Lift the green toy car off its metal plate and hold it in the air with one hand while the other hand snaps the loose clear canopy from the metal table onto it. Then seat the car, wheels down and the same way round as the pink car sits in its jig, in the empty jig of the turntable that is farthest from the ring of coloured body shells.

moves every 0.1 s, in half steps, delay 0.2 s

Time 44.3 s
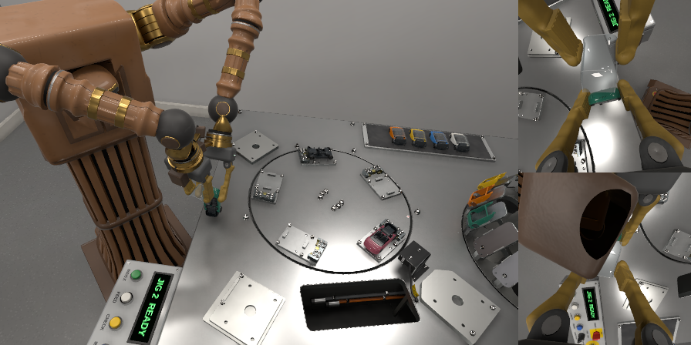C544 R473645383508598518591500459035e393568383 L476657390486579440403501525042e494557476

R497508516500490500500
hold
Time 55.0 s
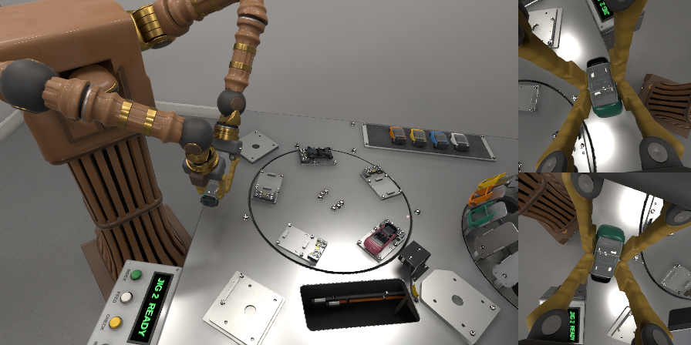C544 R478655393506598521596500472035e400577389 L479658399482579442404500529041e496557484

R493494506
R492490503
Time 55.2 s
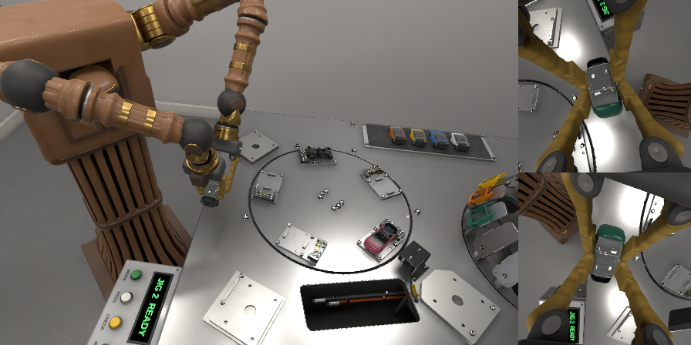C544 R478656393506598521596500472035e400577389 L479658399482579442404500528041e496557484

R492490503
R494490504
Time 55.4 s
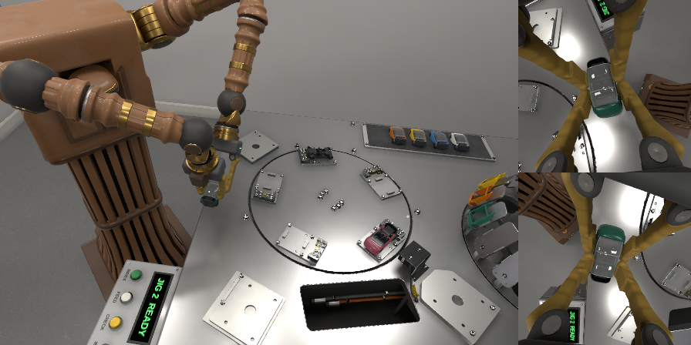C544 R478655393506598521596500472035e400577389 L479658398482579442404500529041e496557484

R494490504
hold
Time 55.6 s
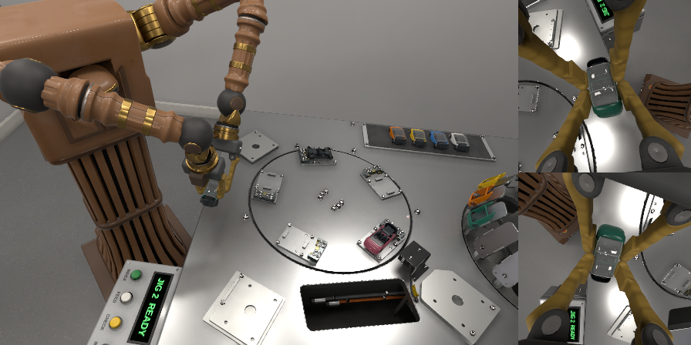C544 R478655393506598521596500472035e400577389 L479658398482579441404500529041e496557484

hold
hold
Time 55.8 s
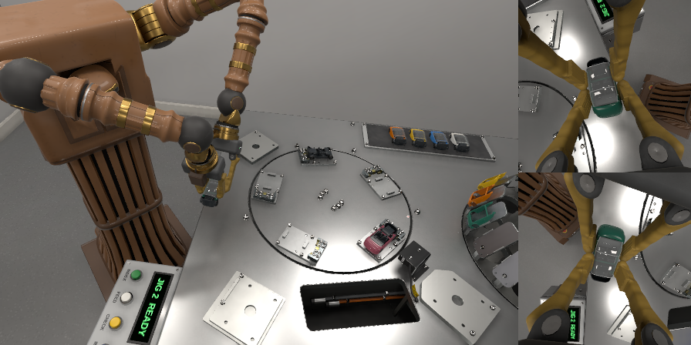C544 R478654393506598521596500472035e400577389 L479658398482579441404500529041e496557484

hold
R491500500497500501500
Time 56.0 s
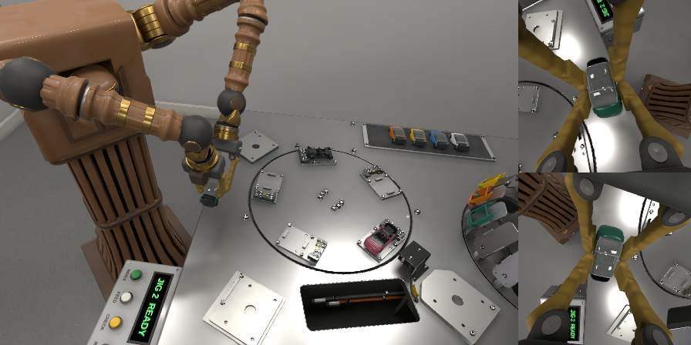C544 R478654393506598521596500472035e400576389 L479658398482579441404500529041e496557484

R492500498493500501500
R491502500
R492502503495500502500
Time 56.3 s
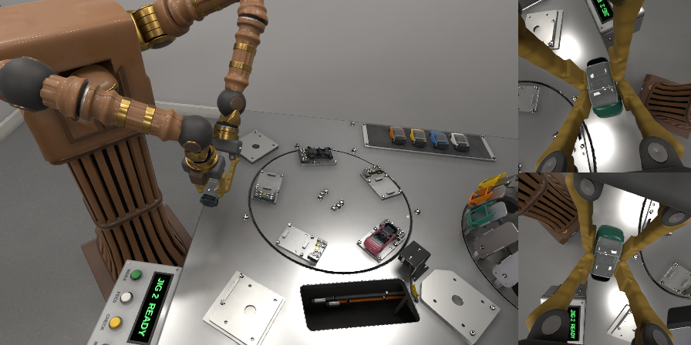C544 R478654393506598521596500472035e400576389 L479658398482579441404500529041e496557484

R492504503
R494504504
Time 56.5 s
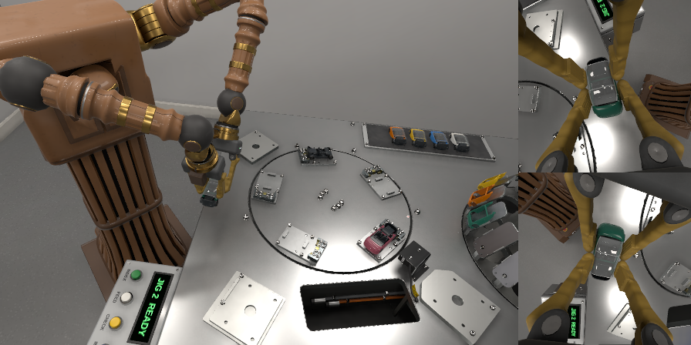C544 R478654392505598519596500472035e400576389 L479658398482579441404500529041e496557484

Re511550501
R494502504
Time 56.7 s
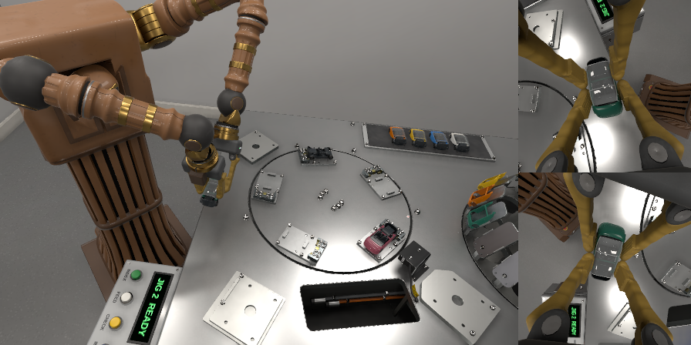C544 R478654392505598518596500472035e400576390 L479658398482579441404500529041e496557484

R492502503
R492504503
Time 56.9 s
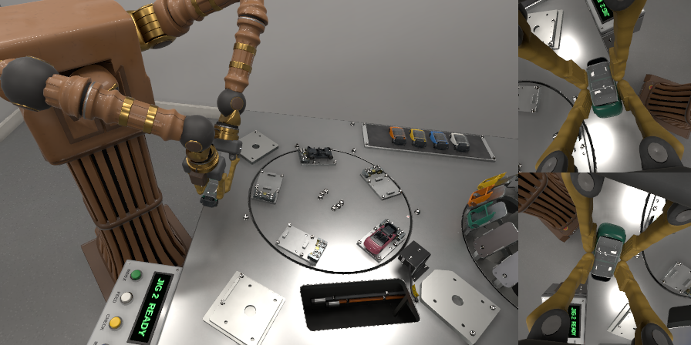C544 R478655392505598518596501472035e401577390 L479658398482579441404500529041e496557484

R493504506
R493504506
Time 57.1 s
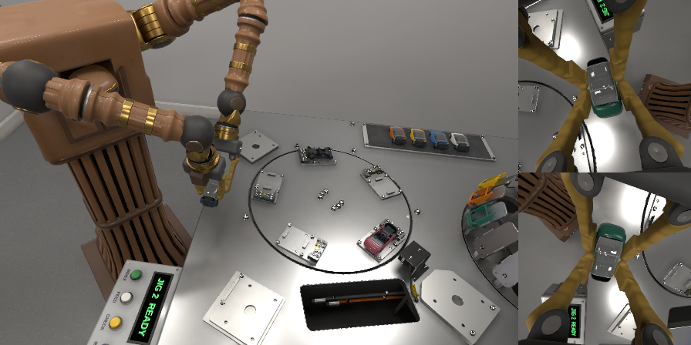C544 R478655392505598518596501472035e400578389 L479658398482579441404500529041e496557484

R493504506
R493504506
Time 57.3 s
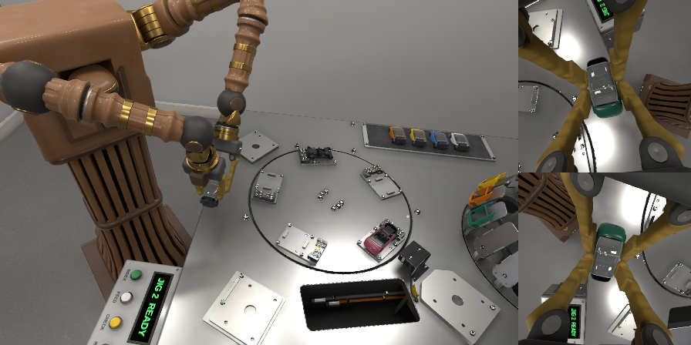C544 R478655392505598518596501472035e400578389 L479658398482579442404500529041e496557484

R493504506
R493506506
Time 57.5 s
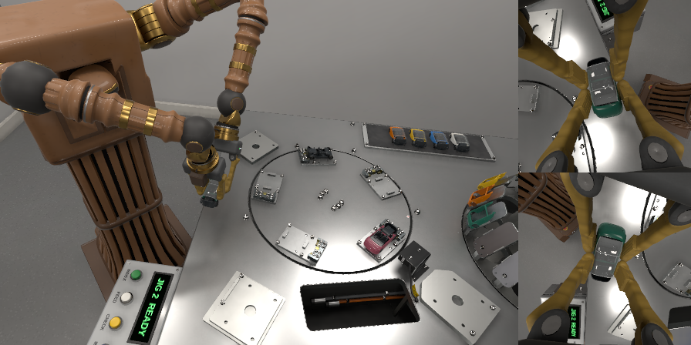C544 R478656393505598518596501472035e400578389 L479658398482579442404500529041e496557484

hold
hold
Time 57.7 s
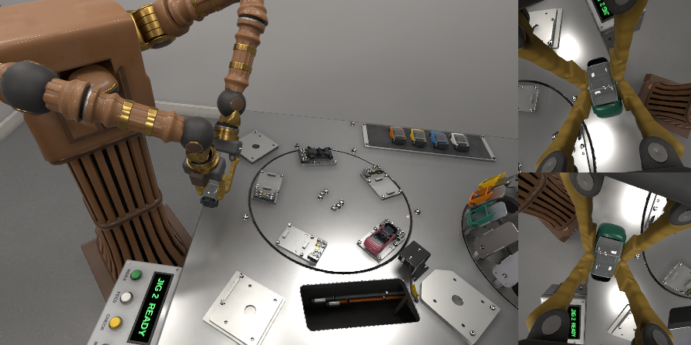C544 R478656393505598518596501472034e400578389 L479658398482579442404500529041e496557484

hold
hold
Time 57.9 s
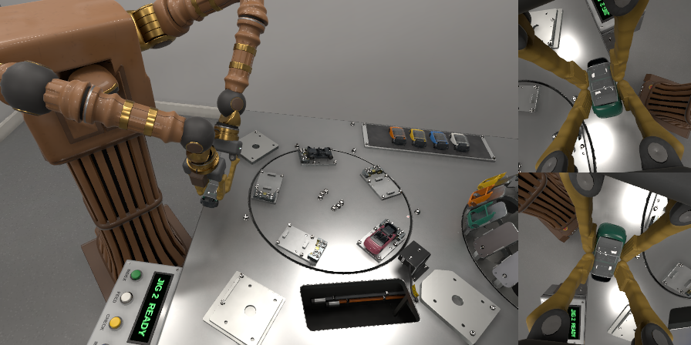C544 R478656393505598518596500472035e400578389 L479658398482579442404500528041e496557483

R494500504
R492496503
R492494503
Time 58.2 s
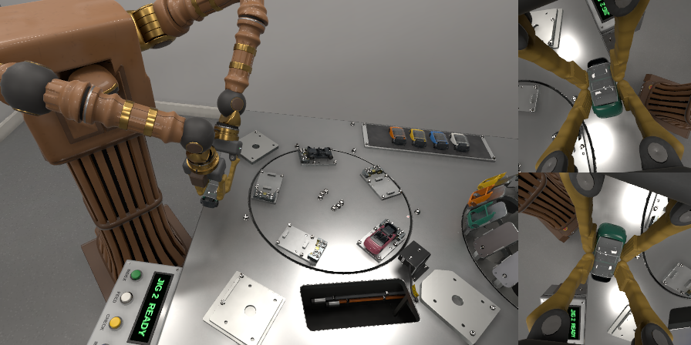C544 R478656393505598518596500472034e400578389 L479658398482579442404500528041e496557484

R492494503
R493492501
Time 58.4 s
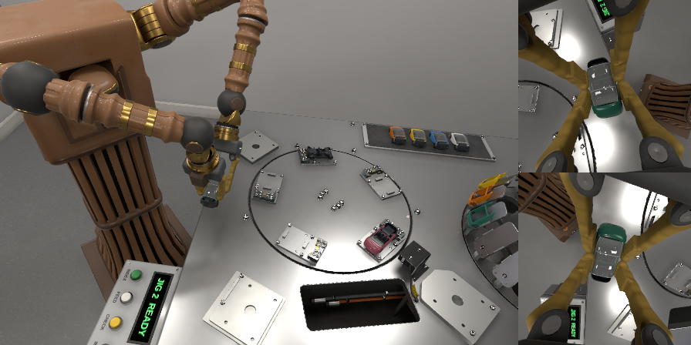C544 R478656392505598518596501472034e400578389 L479658398482579441404500528041e496557484

hold
hold
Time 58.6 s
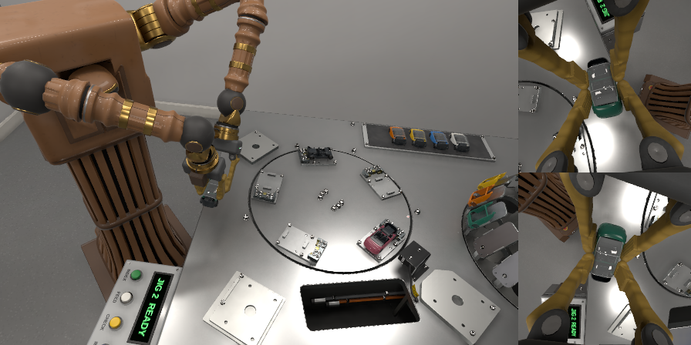C544 R478655392505598518596501472034e400578389 L479658398482579441404500529041e496557484

hold
hold
R493494501500500500519
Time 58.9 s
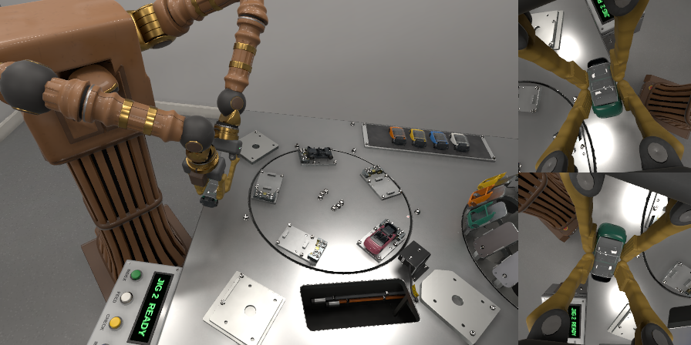C544 R478655392505598518596501472034e400578389 L479657398482579441404500529041e496557484

hold
R492496503
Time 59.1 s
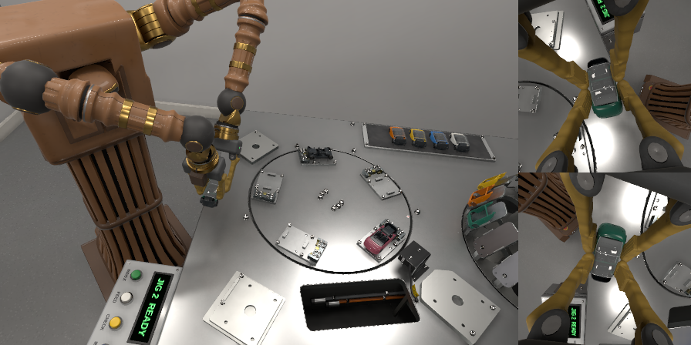C544 R478655392505598518596501472035e400578389 L479657398482579441404500529041e496557484

hold
R492494503
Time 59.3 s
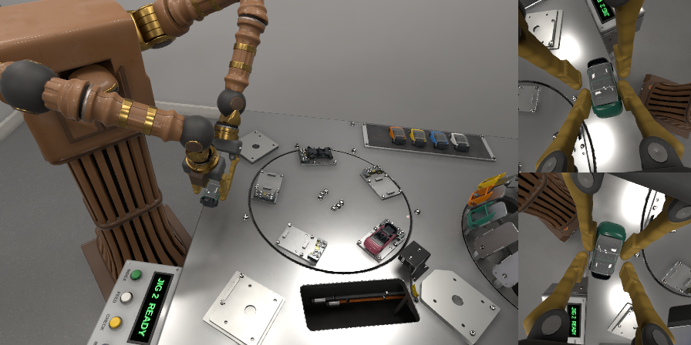C544 R478655392505598518596501472054e400578389 L479658398482579441404500529041e496557484

R491484500
R483468494
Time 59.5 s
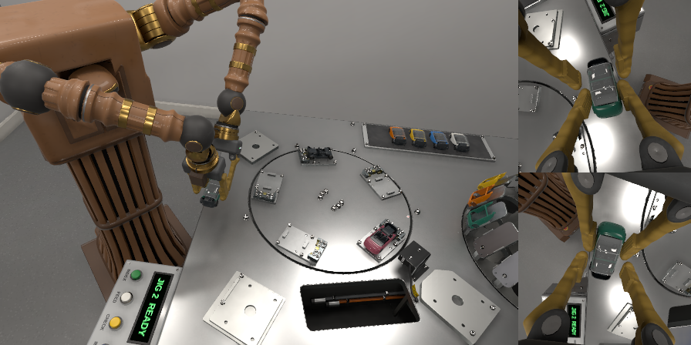C544 R478655392504598518596501472054e400578389 L479658398482579441404500529041e496557484

R471452486
R452446475 L504502511
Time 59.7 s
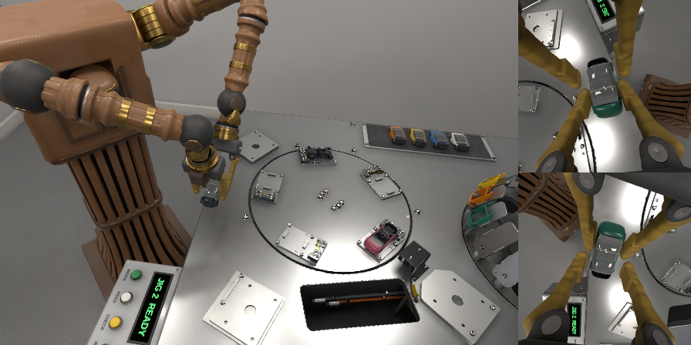C544 R477654392504598518596501472054e400577389 L479658398482579441404500529041e496557484

R432448470 L519504520497498501500
R426460470 L545504536495498502500e504506502
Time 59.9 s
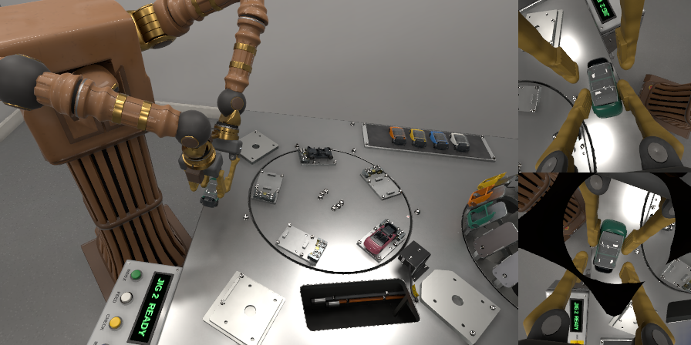C544 R476650390505598518596501472054e399575388 L479658398482579441404500529041e496557484

R435470478500500500500 L575506557490496502500e511510523
R454482485 L599508575490496502500e513510535
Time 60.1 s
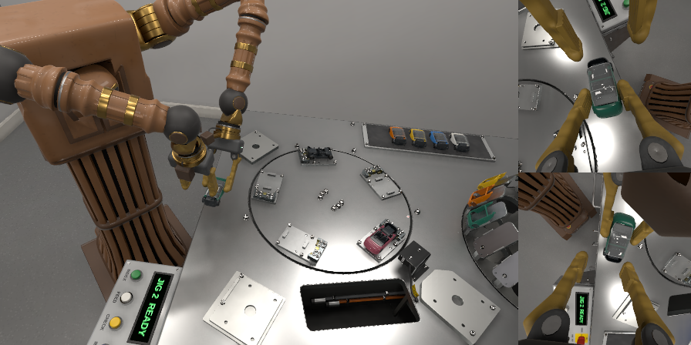C544 R471646387505598518596500472054e394569384 L481658399482579441404500529041e496557484

R474490494 L615510585488496501500
L620510587488496501500
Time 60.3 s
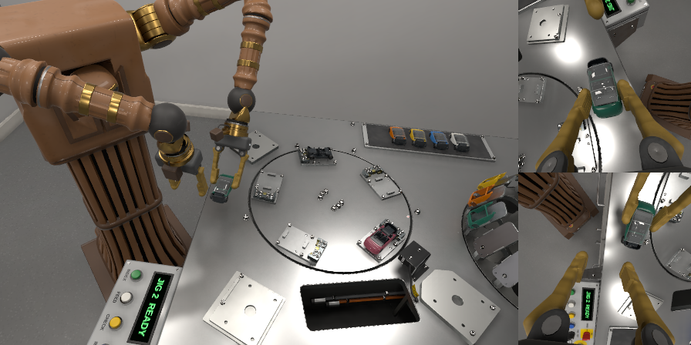C544 R466644385505598518596500472054e389564381 L487658404482577439404500528041e497558489

L620510587488498501500
L608506580490498502500
